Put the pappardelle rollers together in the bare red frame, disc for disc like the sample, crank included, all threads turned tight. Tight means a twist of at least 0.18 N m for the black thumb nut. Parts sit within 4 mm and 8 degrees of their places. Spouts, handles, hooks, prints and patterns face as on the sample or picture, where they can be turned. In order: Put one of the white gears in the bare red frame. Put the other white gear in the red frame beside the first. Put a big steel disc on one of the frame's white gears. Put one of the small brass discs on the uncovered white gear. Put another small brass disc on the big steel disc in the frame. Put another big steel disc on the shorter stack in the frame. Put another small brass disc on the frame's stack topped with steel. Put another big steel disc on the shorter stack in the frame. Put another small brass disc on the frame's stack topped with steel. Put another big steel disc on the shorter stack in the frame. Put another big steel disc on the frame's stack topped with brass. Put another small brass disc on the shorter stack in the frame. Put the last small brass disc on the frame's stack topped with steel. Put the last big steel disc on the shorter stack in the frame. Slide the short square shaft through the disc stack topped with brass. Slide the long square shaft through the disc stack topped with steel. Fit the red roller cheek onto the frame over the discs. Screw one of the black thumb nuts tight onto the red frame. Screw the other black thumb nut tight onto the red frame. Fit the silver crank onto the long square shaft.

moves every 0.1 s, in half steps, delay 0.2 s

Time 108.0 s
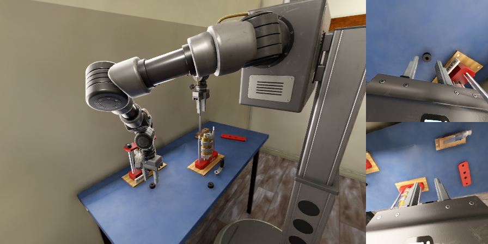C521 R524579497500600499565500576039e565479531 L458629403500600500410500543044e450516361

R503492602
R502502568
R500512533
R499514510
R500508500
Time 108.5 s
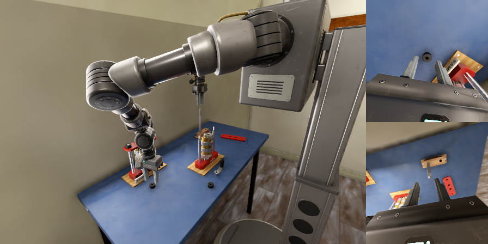C521 R525576525500600499565501576039e576476539 L458629404500600500410500543044e450515361

hold
R501500499
hold
hold
R500516500
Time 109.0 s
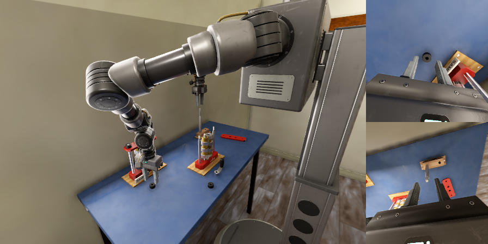C521 R525578526500600500565500576039e576477539 L458629403500600500410500543044e450515361

R501532499501500501500
R501548499
R501552499
R500554500
R500548500
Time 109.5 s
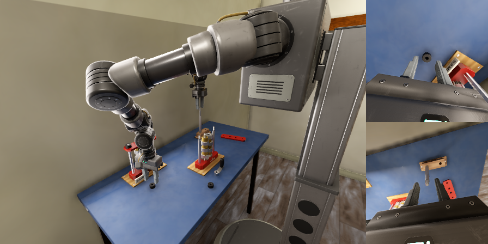C521 R525585526500600500565500576039e575481540 L458629403500600500410500543044e450515361

R500536500
R500522500500500500500
R500510500
hold
R501500499
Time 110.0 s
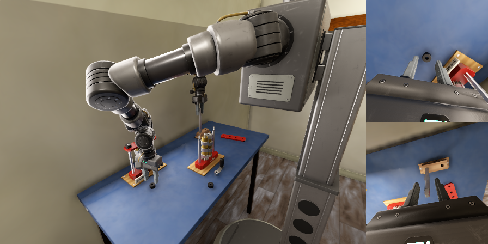C521 R525594526500600500565500576039e574489539 L458629404500600500410500543044e450515361

hold
hold
R500500500500500500461
hold
hold
hold
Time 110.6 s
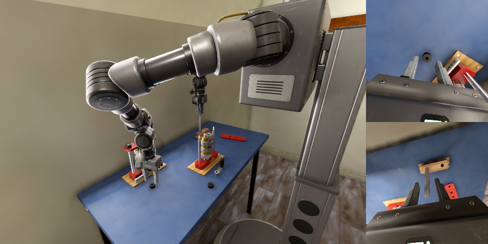C521 R525594526500600500565500576039e574489539 L458629403500600500410500543044e450515361

hold
hold
R500492500
R500478500
R500460500
R501446499
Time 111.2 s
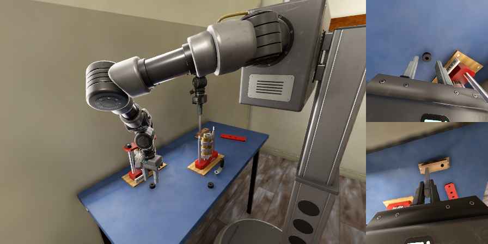C521 R525594526500600500565500576012e573489539 L458629404500600500410500543044e450515361

R502434483500498500500e507448498
R503428456500496500500e500444492
R503426424500492500500e492442485
R506430398500490500500
R507434382500488500500
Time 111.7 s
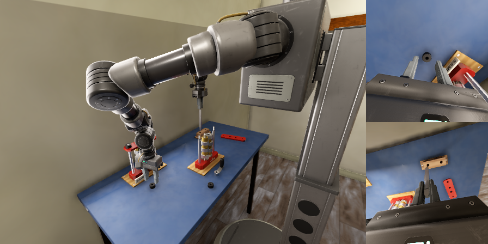C521 R525581523500600500564500576012e575479539 L458629404500600500410500543044e450515361

R508438378500488500500
R506440377499488499500
R506442377499488499500
R506442374499488499500e451452435
R508444372500488500500e451452426
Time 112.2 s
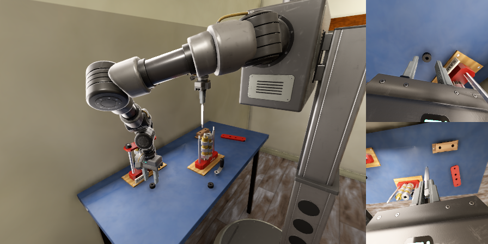C521 R527565495500600500557500582012e568468531 L458629403500600500410500543044e450515361

R508450375500488500500e452456422
R508458378500486500500
R510470391499488499500
R507486411497490500500
R505500442
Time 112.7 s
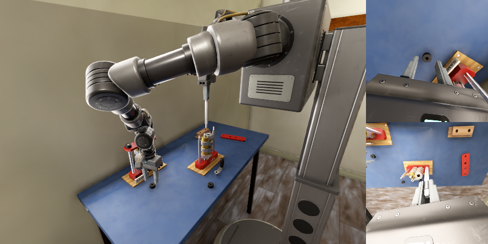C521 R528552464500600501548499588012e556457512 L458629403500600500410500543044e450515361

R502510472500498500500
R501512493
hold
R501500501
hold
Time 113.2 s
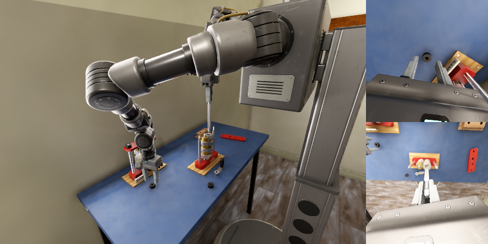C521 R529552451500600500544500590012e549457502 L458629403500600500410500543044e450515361

hold
hold
R500500500
R500502500
R500508500
R500512500
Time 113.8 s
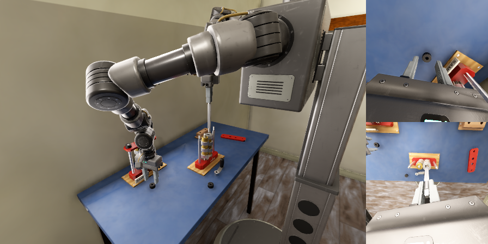C521 R529553451500600500544500590012e549457503 L458629403500600500410500543044e450515361

R500520500
R500526500
R500530500
R501530499
R501530499
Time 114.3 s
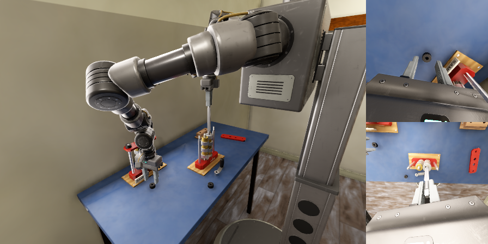C521 R529558451500600500544500590012e548461502 L458629403500600500410500543044e450515361

R501530499
R500530500
R501532499
R501532501e493520499
R501530501
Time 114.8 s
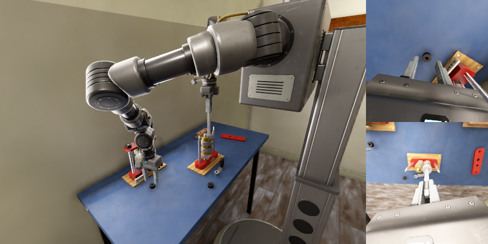C521 R529566451500600500544500590012e545467502 L458629403500600500410500543044e450515361

R500530500
R501530499
R501530499
R501530499
R500530500
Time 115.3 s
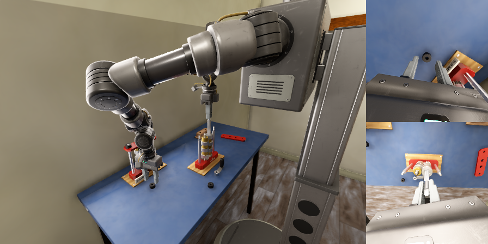C521 R529574451500600501544499590012e543474501 L458629403500600500410500543044e450515361

R500530500
R500530500
R501530499499500501500
R501530499
R501530499
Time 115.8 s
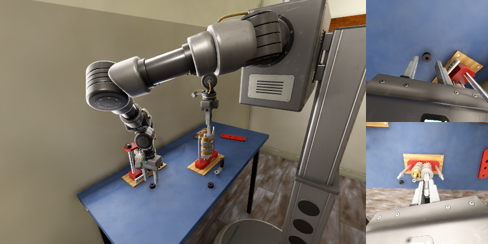C521 R529582451500600500544500590012e542480501 L458629404500600500410500543044e450515361

R500530500
R501530499
R500532500
R500530500
R500522500
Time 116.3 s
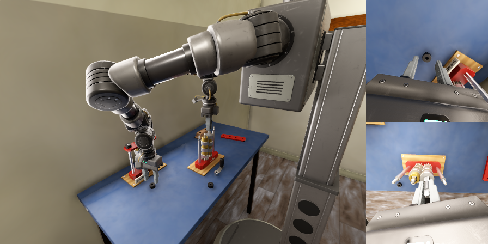C521 R529590451500600500544500590012e541487501 L458629403500600500410500543044e450515361

R501520499
hold
hold
hold
R500512500
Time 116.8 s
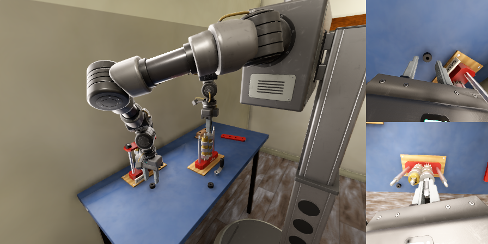C521 R529592451500600501544500590012e541489500 L458629403500600500410500543044e450515361

R501506501
R501502501499496499500e500494500
R500500500500490500500
R501500499500488500500
R501502499500490500500
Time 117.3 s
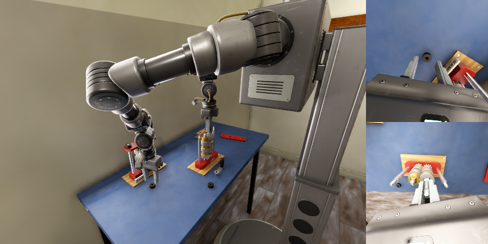C521 R529592451500600500542500591012e541489501 L458629404500600500410500543044e450515361

R501502501499502501500
R501504501499512499500
R500504500499520499500
R501506499500520500500
R501506499500508500500
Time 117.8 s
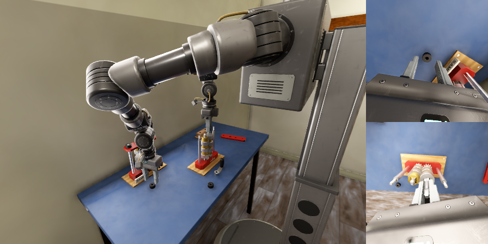C521 R529592451500600500544500590012e541489500 L458629403500600500410500543044e450515361

R501506499500492500500
R500508500499482499500
R500508500497484500500
R500504500500500500500
R501504499500512500500
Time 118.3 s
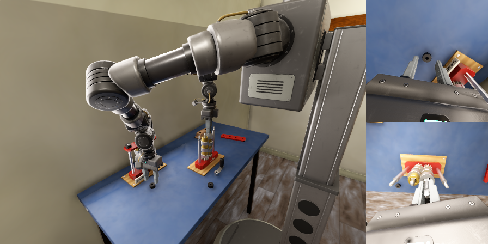C521 R529593451500600500541500591012e540489500 L458629403500600500410500543044e450515361

hold
R500502500499500501500
R500502500
R500502500
hold
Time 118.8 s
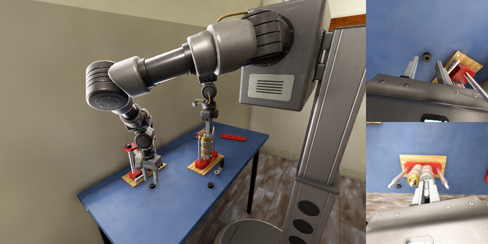C521 R529594451500600500544500590012e540491500 L458629403500600500410500543044e450515361

hold
hold
R500500500500500500512
hold
hold
hold
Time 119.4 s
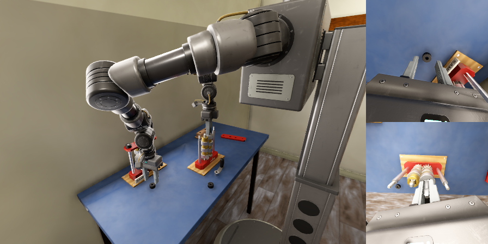C521 R529594451500600500543500590016e540491500 L458629403500600500410500543044e450515361

hold
hold
R501492499
R501474499
R500448500
R500426500
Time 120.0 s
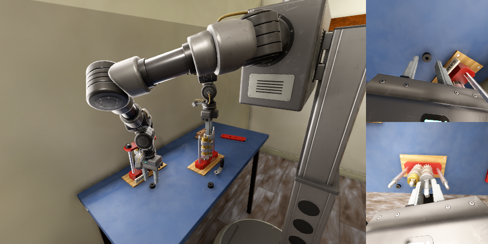C521 R529593451500600500543500590024e540491500 L458629404500600500410500543044e450515361

R510426512
R525446532e524448530
R544478558e536472556
R562508583499502499500e549498579
R574534597
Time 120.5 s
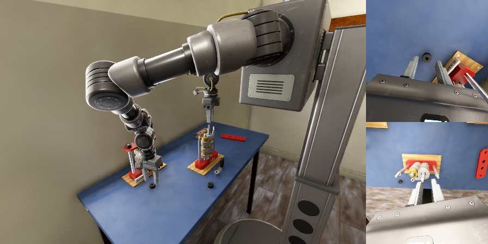C521 R532578455499600500543500590024e544478504 L458629403500600500410500543044e450515361

R579554600500502500500
R578570595
R575580590
R572582587
R573582588500502500500e611584583
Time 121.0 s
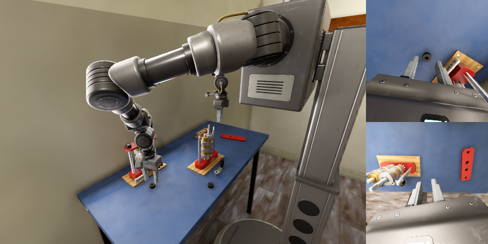C521 R550590478500600500545501590024e558485526 L458629404500600500410500543044e450515361

R573580591e631584580
R576580594e649586569
R575578593e646570552
R573578591e645564535
R562576577503500500500e627560520
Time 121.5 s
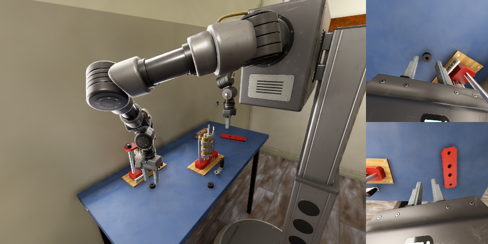C521 R568610500500600499545501589024e587506546 L458629404500600500410500543044e450515361

R547572558e592550507
R529560536e551536499
R512538517e520520497
R503520503e506512497
Re500504500
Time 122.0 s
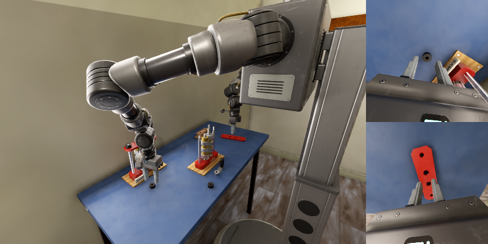C521 R581628515500600500545500589024e614519551 L458629404500600500410500543044e450515361

R500502497
hold
hold
hold
R500500500500502500540
R500500500500502500540
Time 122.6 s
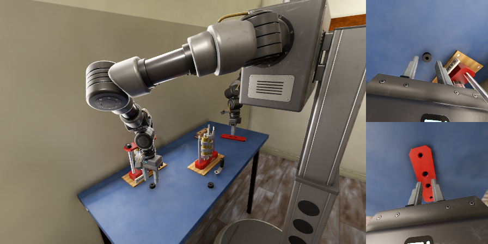C521 R581629515500600500545500589024e615521550 L458629404500600500410500543044e450515361

R500500500500500500540
R500500500500500500528
hold
hold
hold
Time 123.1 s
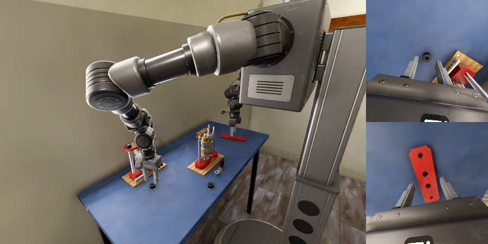C521 R581629515500600500546500589071e615521550 L458629404500600500410500543044e450515361

R501512499
R501524499
R501532499
R500530500
R500522500
R500512500
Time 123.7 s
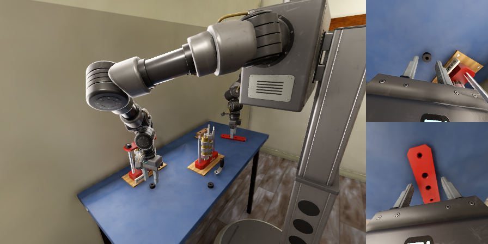C521 R581633515500600500546500589071e615524549 L458629403500600500410500543044e450515361

R499506499
R500502500
R500500500
hold
hold
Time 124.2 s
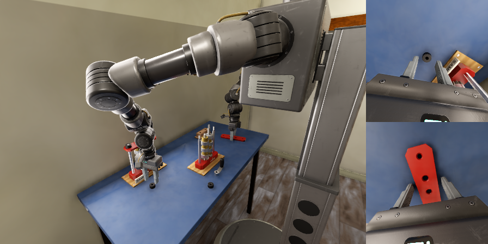C521 R581637515500600500546500589071e614526549 L458629403500600500410500543044e450515361

R500500500500500500471
hold
hold
hold
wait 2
R501490499
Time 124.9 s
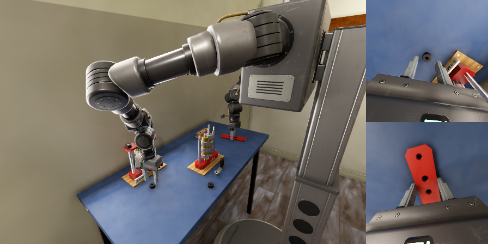C521 R581637515500600500546500589052e614526549 L458629404500600500410500543044e450515361

R501476499
R491450489499508501500
R476424467499520501500e469460507
R462410445500536500500
R447408425500548497500
R440414415499554499500
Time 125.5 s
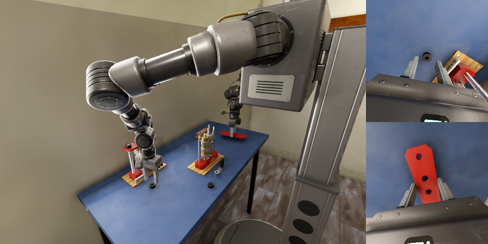C521 R579628513499600500552501586052e613521550 L458629404500600500410500543044e450515361

R437416413500556500500
R439416413500558500500
R439416413499558499500e364432446
R442414413499558499500e365412433
R442414413500558497500e376410424
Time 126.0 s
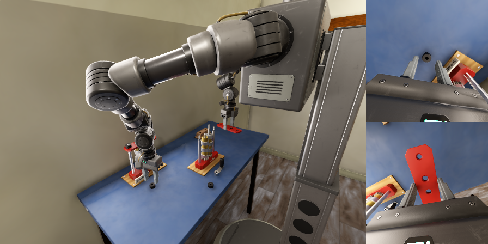C521 R565606493499600500584501555052e587513544 L458629404500600500410500543044e450515361

R442414413500558500500e393410418
R442418413500558500500e407400412
R440424415500562500500e423406413
R434436416499566499500e438428417
R428454419499570499500e450458422
